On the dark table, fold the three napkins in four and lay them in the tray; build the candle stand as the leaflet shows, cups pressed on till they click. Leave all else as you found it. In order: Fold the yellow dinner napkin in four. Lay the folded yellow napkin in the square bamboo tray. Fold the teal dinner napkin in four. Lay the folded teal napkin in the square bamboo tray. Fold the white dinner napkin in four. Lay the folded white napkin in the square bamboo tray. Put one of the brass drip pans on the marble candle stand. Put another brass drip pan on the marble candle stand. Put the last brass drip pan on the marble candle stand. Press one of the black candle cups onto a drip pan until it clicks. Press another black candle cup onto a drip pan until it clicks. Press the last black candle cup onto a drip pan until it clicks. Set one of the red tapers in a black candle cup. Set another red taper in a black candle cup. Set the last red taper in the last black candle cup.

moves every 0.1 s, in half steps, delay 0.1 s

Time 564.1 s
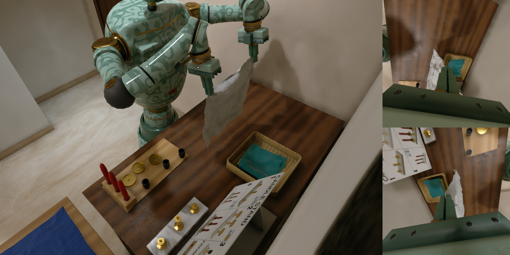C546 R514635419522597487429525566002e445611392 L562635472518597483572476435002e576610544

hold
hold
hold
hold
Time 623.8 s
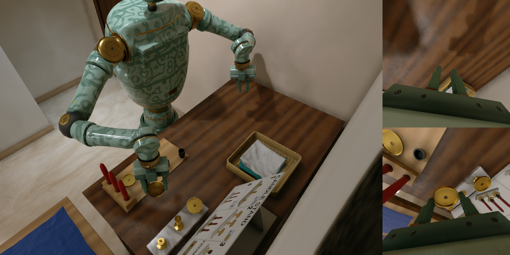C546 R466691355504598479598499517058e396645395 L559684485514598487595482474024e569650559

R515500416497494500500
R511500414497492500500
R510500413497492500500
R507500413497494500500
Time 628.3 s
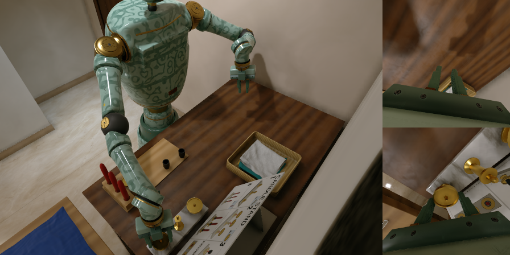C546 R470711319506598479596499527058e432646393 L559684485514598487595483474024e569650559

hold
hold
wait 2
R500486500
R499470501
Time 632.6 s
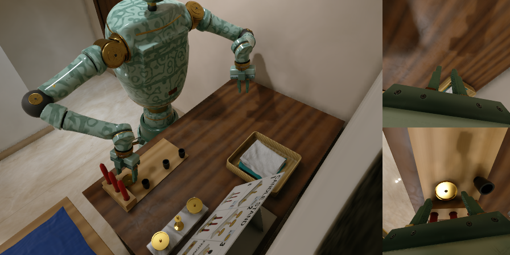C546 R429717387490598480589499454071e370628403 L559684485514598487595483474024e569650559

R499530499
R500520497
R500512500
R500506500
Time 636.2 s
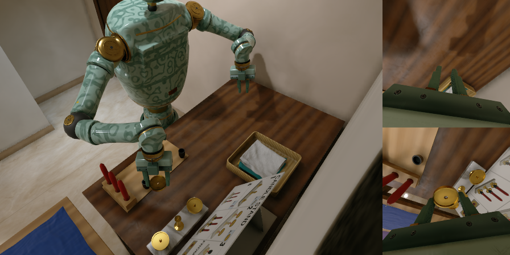C546 R470683356501598479600500503058e401645393 L559684485515598487595482474024e569650559

R551496432499476499500
R549498429497476497500
R544500433496480498500
R532500452497486500500
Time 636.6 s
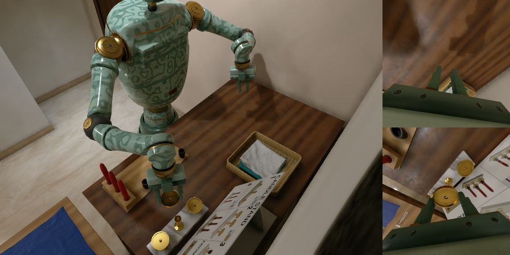C546 R481682341505598480598499521058e418646392 L559684485515598487595482474024e569650559

R520500468497490500500
R506500483
R500500494
hold
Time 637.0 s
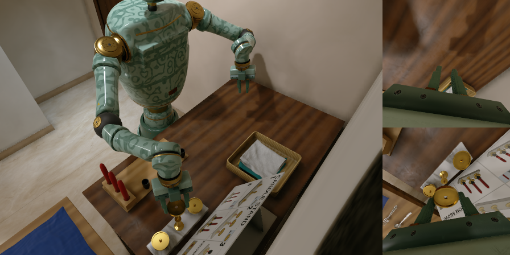C546 R485682335506598479596500527058e427644392 L559684485514598487595482474024e569650559

hold
R497506500
R497516500
R500530500
R501542501
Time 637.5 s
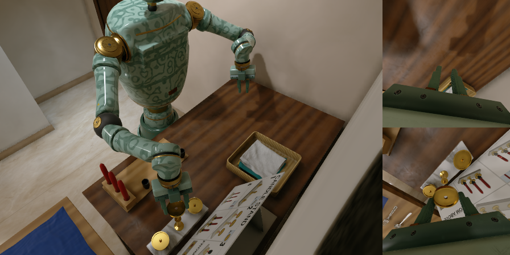C546 R485684335506598479596500527058e426645392 L559684485514598487595483474024e569650559

R501548501
R499546501
R499534501
R499522501
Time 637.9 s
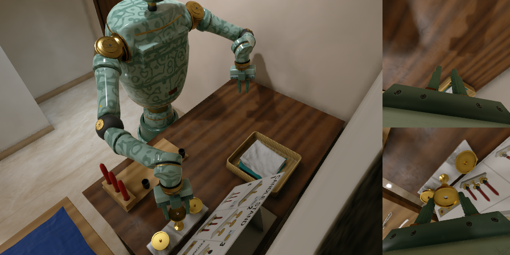C546 R485694335506598479596500527058e427649394 L559684485514598487595483474024e569650559

hold
R500500500
hold
hold
R499500501
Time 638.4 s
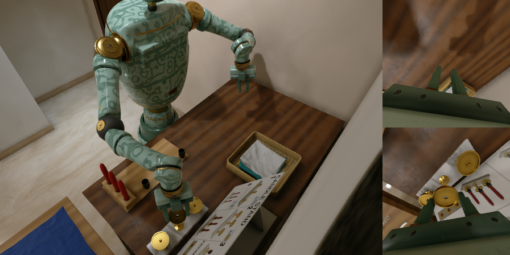C546 R485697335506598479596500527058e427650394 L559684485514598487595483474024e569650559

R499502501
R499506501
R500510500
R500512500
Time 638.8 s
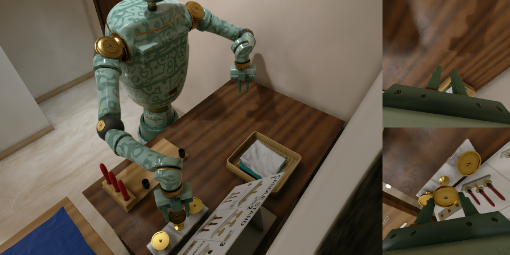C546 R485698335506598479596500527058e427650394 L559684485514598487595483474024e569650559

R500512503
R500508503
R500506500
hold
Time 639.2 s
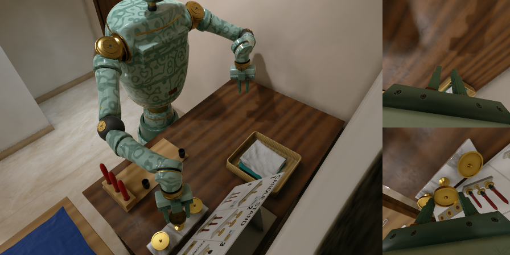C546 R485700335506598479596500527058e427651395 L559684485514598487595483474024e569650559

hold
hold
R499502501
R499508501
R499510501
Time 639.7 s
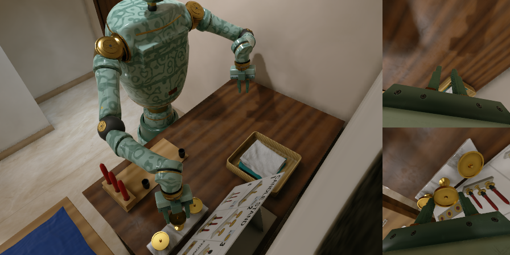C546 R485701335506598479596500527057e427651395 L559684485514598487595483474024e569650559

R500508503
hold
R500502500
hold
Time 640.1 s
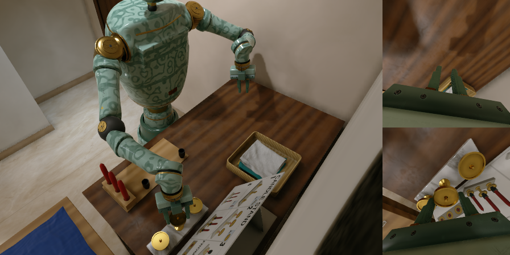C546 R485703335506597479596500527057e427652395 L559684485514598487595482474024e569650559

hold
R500500500
R500498500500500500516
hold
hold
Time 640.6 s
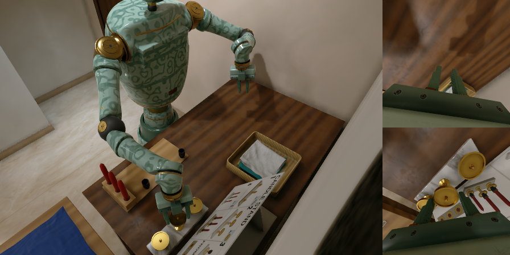C546 R485703335506598479596500527073e427652395 L559684485514598487595483474024e569650559

hold
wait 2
R499486501
R497472503
R494458505
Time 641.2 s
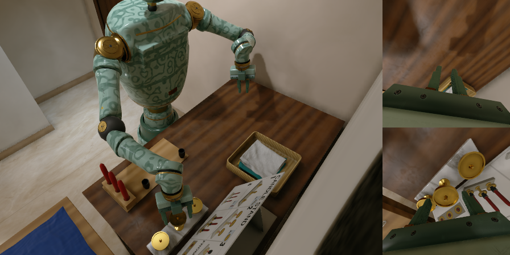C546 R485702335506598479596500527073e427652395 L559684485514598487595483474024e569650559

R488454514500502500495
R473462533500504500500
R458476552500506500494
R450486561501508501495
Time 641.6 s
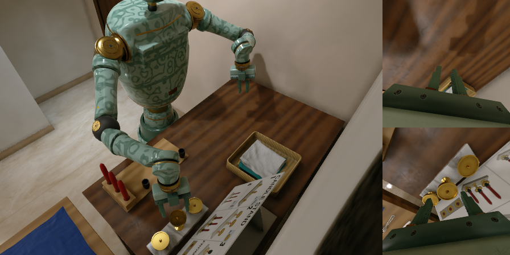C546 R482693339506597478597500525068e421651394 L559684485514598487595483474024e569650559

R450494564501508501500
R453504564503508500496
R453510564503508500500
R455516563501510501495
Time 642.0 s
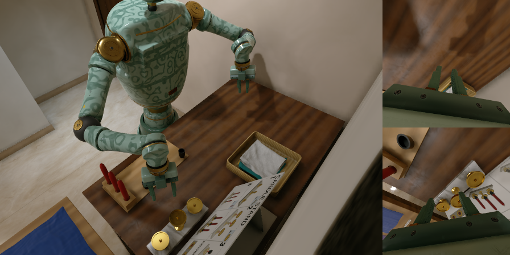C546 R472692352505597478598499520059e404651395 L559684485514598487595483474024e569650559

R455520563501510501500
R455524563503508500496
R455526560501508499500
R455528555500510500496
